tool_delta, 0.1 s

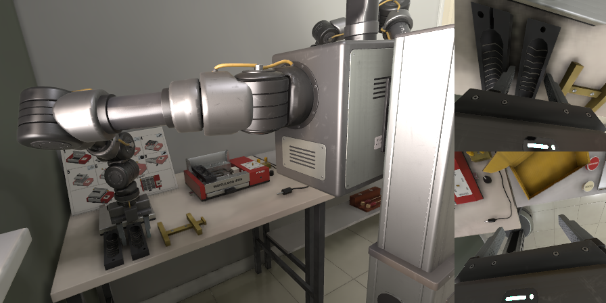R 385 140 1096, 0 100 0, 87 0 50, 110. L -319 435 668, 0 100 0, 90 0 43, 60. Base. Camera 452, -2 27 96, 100 9 0

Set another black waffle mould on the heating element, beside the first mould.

R500500500 L500500500500500500460 B500500500
